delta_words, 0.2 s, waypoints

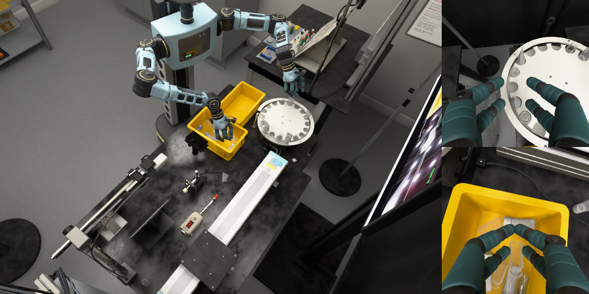R 98 1226 822, 37 88 -30, -43 -12 -90, 0, tips 19 -7 130, 19 6 130, -19 17 131, -19 -15 131. L 447 1102 1030, 46 81 -37, -68 5 -73, 30, tips 19 23 131, 19 -23 131, -19 -23 131, -19 23 131. Base. Camera 2110, 5 85 53, 100 -5 0

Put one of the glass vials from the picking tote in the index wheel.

R up 21 tipaway 0t500502499i500498499m500495498r500504499 L right 0 close 1t500499500i500500500m500500500r500500500 B500500500
